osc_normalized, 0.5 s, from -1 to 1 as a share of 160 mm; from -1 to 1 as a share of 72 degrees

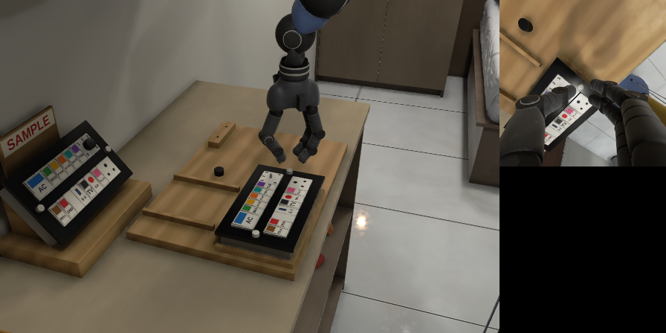R 679 -85 121, 0 0 -100, -87 -48 0, 22, tips 0 -23 177, 15 22 178, -15 21 178. Base. Camera 587 876 697, 16 -83 -54, -98 -18 -1

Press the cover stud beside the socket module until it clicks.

[-0.023, -0.003, -0.090, 0.000, 0.000, 0.000, 0.70, 0.000, 0.000, 0.000, 0.000, 0.000, 0.000, 0.000, 0.000, 0.000, 0.000, 0.000, 0.000]
